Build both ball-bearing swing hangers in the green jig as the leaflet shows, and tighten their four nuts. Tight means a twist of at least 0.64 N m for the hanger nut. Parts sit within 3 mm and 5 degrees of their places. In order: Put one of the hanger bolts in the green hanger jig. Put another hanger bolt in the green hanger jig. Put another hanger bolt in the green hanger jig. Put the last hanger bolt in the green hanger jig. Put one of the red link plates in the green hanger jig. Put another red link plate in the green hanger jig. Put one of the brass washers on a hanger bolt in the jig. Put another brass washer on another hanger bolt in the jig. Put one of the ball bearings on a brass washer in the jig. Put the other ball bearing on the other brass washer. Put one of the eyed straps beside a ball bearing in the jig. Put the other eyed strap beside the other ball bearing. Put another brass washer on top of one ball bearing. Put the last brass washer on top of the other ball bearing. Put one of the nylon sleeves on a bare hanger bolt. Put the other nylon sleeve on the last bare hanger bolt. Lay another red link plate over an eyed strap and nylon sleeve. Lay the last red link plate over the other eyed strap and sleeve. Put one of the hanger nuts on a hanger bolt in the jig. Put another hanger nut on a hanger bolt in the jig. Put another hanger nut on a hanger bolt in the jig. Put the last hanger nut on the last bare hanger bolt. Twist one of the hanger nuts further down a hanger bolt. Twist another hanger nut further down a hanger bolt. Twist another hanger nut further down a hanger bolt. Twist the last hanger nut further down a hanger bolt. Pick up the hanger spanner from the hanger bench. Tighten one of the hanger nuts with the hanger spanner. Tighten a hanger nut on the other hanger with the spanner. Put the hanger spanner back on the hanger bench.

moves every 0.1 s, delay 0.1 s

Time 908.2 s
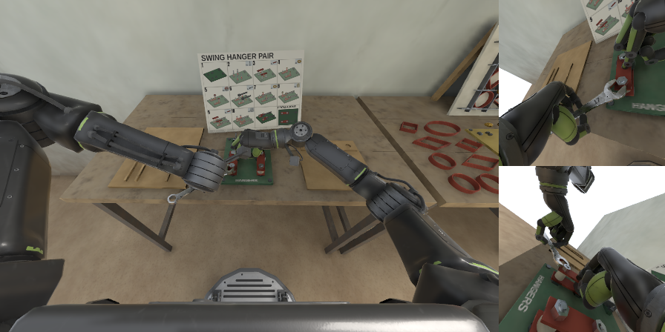C550 R489605348438578501422438501000t521544580i517550625m506544575r490540566l478538560e588591296 L468608323497600504560505420004t518468607i518442607m507455563r490457556l478458551e414534307 E500550

L506499495500491500500e516500506
L506499495500491500500e517495505
L506499495500491500500e518491504
L506499496500491500500e517493504
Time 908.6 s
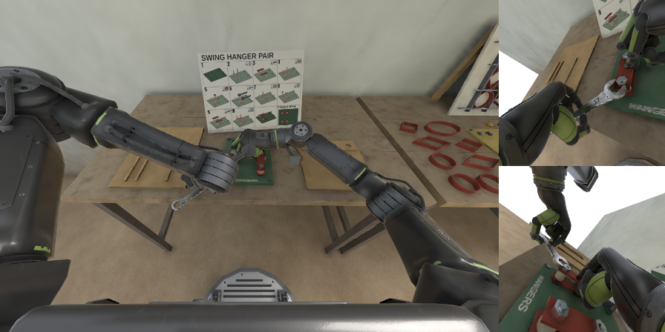C550 R489604348438578501422438501000t521544580i517551625m506544575r490540566l478538560e588591297 L470608320496600503571505430004t518468607i518442607m507455563r490457556l478458551e421532309 E500550

L505499499500493500500
L504499501500496500500
L504499501500496500500e508498502
L504498502500496500500e509494501
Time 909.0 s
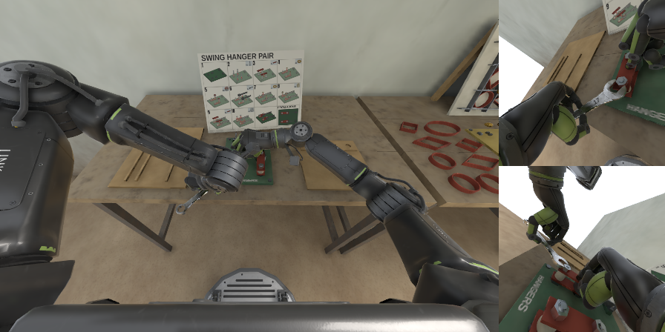C550 R489605349438578502422438501000t521544580i517550625m506544575r490540566l478538560e588591297 L472608320496600503577505436004t517468607i518442607m507455563r490457556l478458551e425532311 E500550

L502498504500499500500e505491499
L500499506500504500500e501489497
L500499506t505476485i505522485m500500499l501500500e499493498
L502498505501500499500e502496499
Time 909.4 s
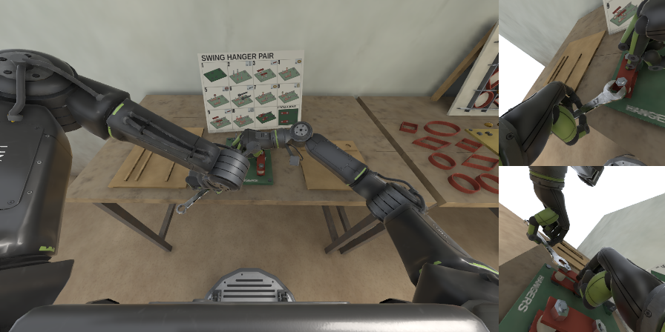C550 R489605349438578502422438501000t521544580i517550625m506544575r490540566l478538560e588591297 L472608321495600503576505435004t516468607i518442607m507455563r490457556l478458551e426528310 E500550

Le503499500
Ri499502500
L503498504500500500500
hold
L502499504
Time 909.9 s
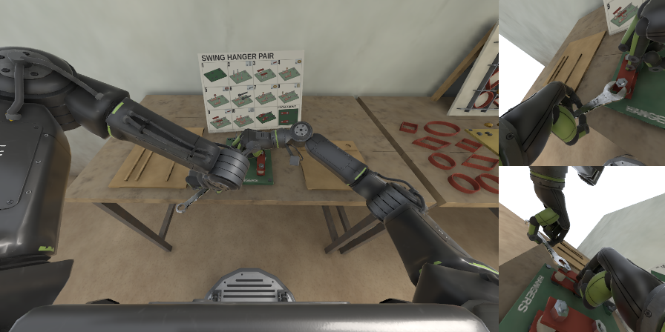C550 R489604349438578502422438501000t521544580i517550625m506544575r490540566l478538560e588591297 L472608321496600503576505436004t516467607i518442608m507455562r490457556l478458551e426528310 E500550

Ri499503500 L501499501
L499498498
L498495497
Ri499502500 L498493498
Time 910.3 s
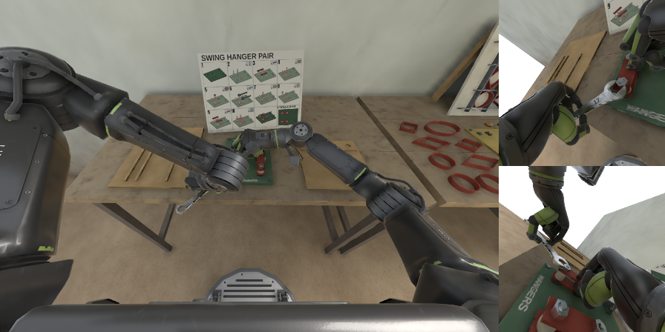C550 R489605348438578501422438501000t521544580i517551625m506544575r490540566l478538560e588591296 L472608319496600503576505436004t518467607i518442607m507455562r490457556l478458551e425528309 E500550

L499493500499500498500
L500494502497499495500
L501497505496498492500
L502500508495498490500
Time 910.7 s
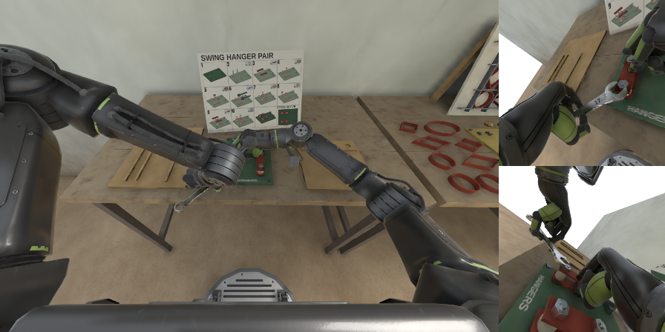C550 R489605349438578502422438501000t521544580i517551625m506544575r490540566l478538560e588591297 L472606320504600499578496437004t517467607i518442607m507455562r490457556l478458551e421527308 E500550

Ri499501500 L503501509495498490500
L504501509496498491500
L504500508498499494500
hold
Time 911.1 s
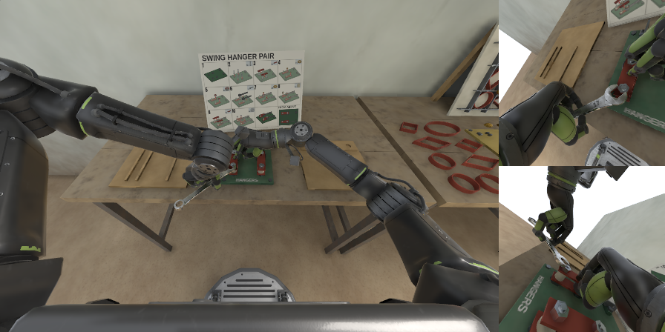C550 R489604349438578502422438501000t521544580i517550625m506544575r490540566l478538560e588591297 L473606322514599494578485439004t514467607i518442607m507455562r490457556l478458551e415530307 E500550

hold
hold
Ri499503500 L502499502t508476484
Ri499503500 L500499499
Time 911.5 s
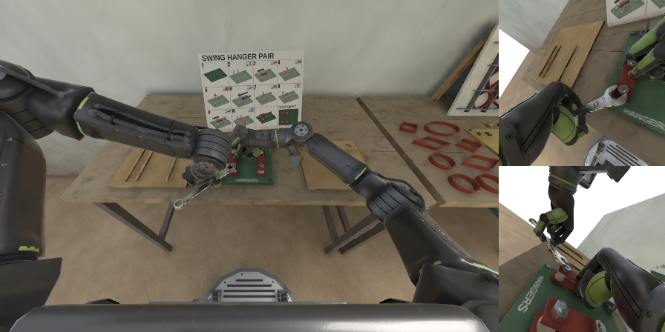C550 R489604349438578502422438501000t521544580i517550625m506544575r490540566l478538560e588591297 L473606322514599494578485439004t515467607i518442607m507455562r490457556l478458551e414530306 E500550

Ri499503500 L498499497
L497499496
Ri499502500 L497496497
L498494499
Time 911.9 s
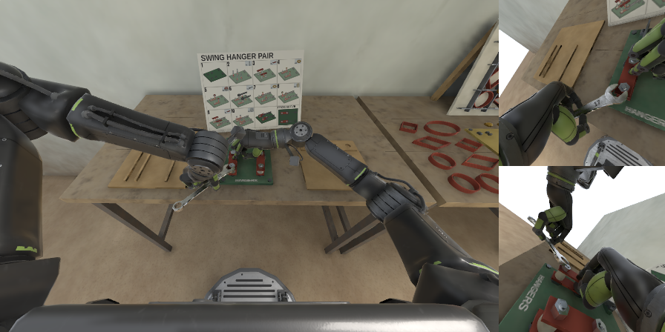C550 R489605348438578501422438501000t521544580i517552626m506544575r490540566l478538560e588591296 L471605320515599494578485439004t517467607i518442608m507455562r490457556l478458551e412529305 E500550

L499495500
hold
Ri499501500
hold
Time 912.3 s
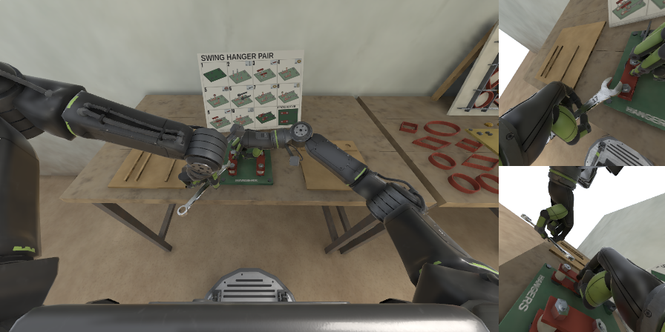C550 R489605348438578501422438501000t521544580i517551625m506544575r490540566l478538560e588591296 L472605320515599494578485439004t520467607i518442608m507455562r490457556l478458551e412529305 E500550

hold
Ri499500499 L502499500
L505499501
L506499502
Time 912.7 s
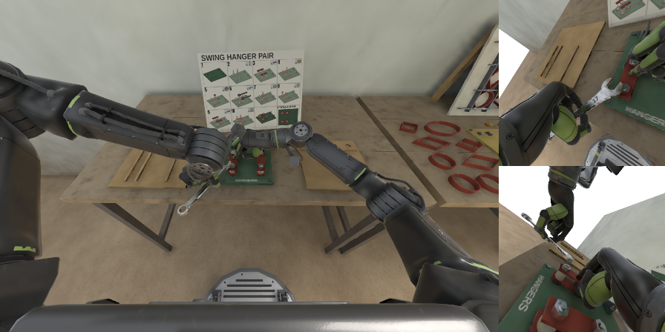C550 R489605348438578501422438501000t521544580i517551625m506544575r490540566l478538560e588591296 L473605320515599494578485439004t520467607i518442608m507455562r490457556l478458551e413529305 E500550

L506499502
L506500501
L505500501
L503501501
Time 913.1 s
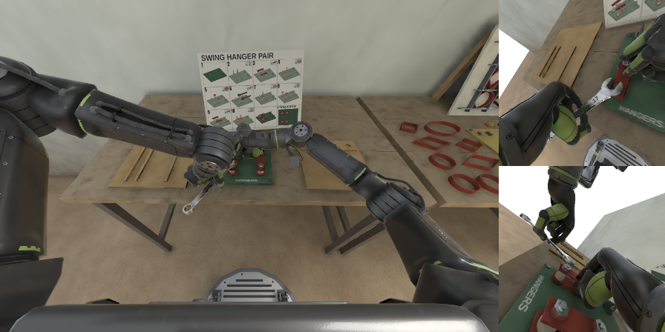C550 R489605348438578501422438501000t521544580i517551625m506544575r490540566l478538560e588591296 L476605321515599494578485439004t520467607i518442608m507455562r490457556l478458551e416529307 E500550

L501503500
hold
hold
hold
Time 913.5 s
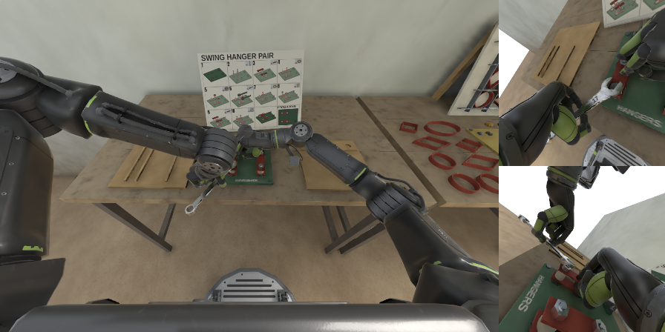C550 R489605348438578501422438501000t521544580i517551625m506544575r490540566l478538560e588591296 L476606321515599494578485439004t520467607i518442608m507455562r490457556l478458551e417530307 E500550

hold
Ri500500499 L499501500
L499502500e501498500
L500503500
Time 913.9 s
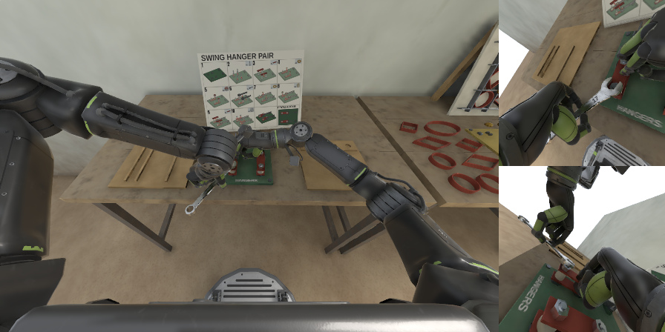C550 R489605348438578501422438501000t521544580i517551625m506544575r490540566l478538560e588591296 L476607321515599494578485439004t520467607i518442608m507455562r490457556l478458551e417530307 E500550

L501503500
hold
L500500499
L501499499
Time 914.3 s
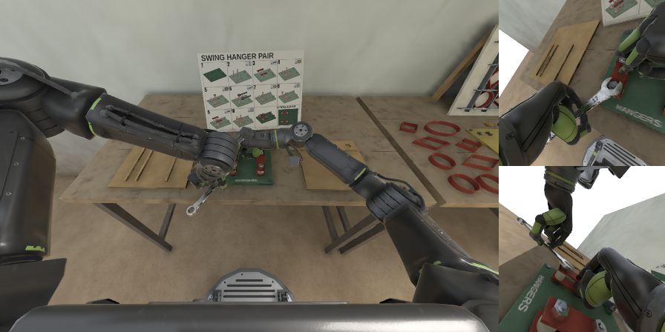C550 R489605348438578501422438501000t521544580i517551625m506544575r490540566l478538560e588591296 L476608321515599494578485439004t520467607i518442608m507455562r490457556l478458551e418530308 E500550

L501499499
L501498499501500504500
L500498499503500508500
L500498500504500510500
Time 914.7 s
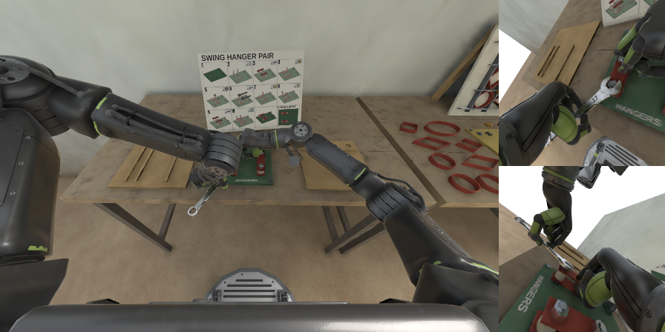C550 R489605348438578501422438501000t521544580i517550625m506544575r490540566l478538560e588591296 L477607321507600497579492439004t520467607i518442608m507455562r490457556l478458551e422529309 E500550

L500498500503500509500
L501499499501498506500
L500501499500497502500
L498501500500499500500
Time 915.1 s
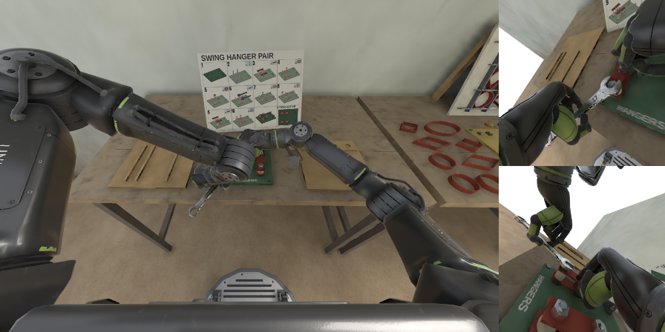C550 R489605348438578501422438501000t521544580i517551625m506544575r490540566l478538560e588591296 L477608321500600498580499441004t520467607i518442608m507455562r490457556l478458551e428529310 E500550

L497500501500502499500
L496500501500504498500t501476485
L496500501500504498500
L499500500500501499500
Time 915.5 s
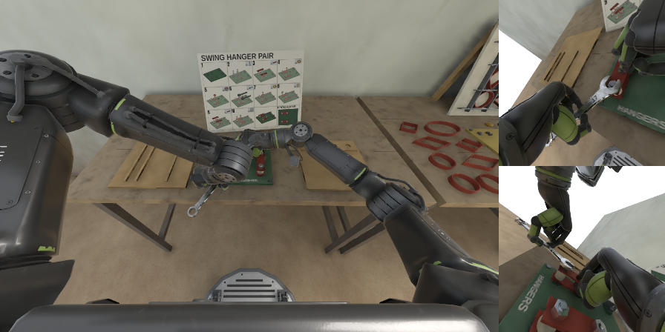C550 R489605348438578501422438501000t521544580i517551625m506544575r490540566l478538560e588591296 L476608321502600498578498437004t519467607i518442608m507455562r490457556l478458551e425529310 E500550

L501500499500498500500
L501500499
hold
hold
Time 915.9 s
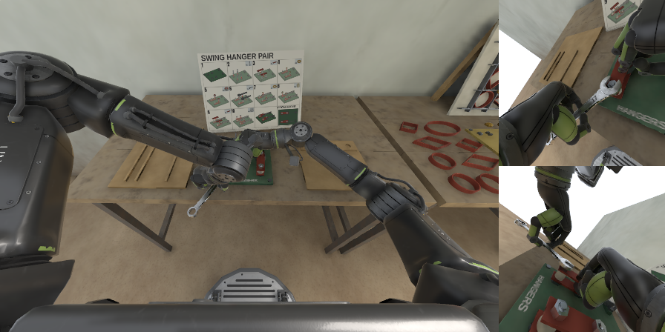C550 R489605348438578501422438501000t521544580i517551625m506544575r490540566l478538560e588591296 L476608321502600498579498439004t519467607i518441608m507455562r490457556l478458551e426529310 E500550

L500499499499499501500
L501499498498498501500
L502499499498498501500
L502499499499498501500
L501499499499497500500
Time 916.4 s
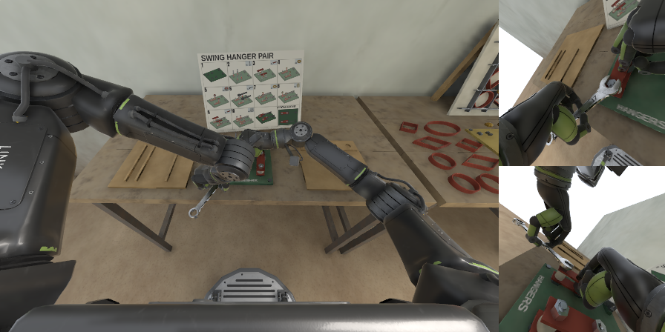C550 R489605348438578501422438501000t521544580i517551625m506544575r490540566l478538560e588591296 L477608320500600496581498441004t519467607i518441608m507455562r490457556l478458551e428530311 E500550

L501499499498497500500
L501499499498498501500
L501500499499498501500
L501500499499498501500
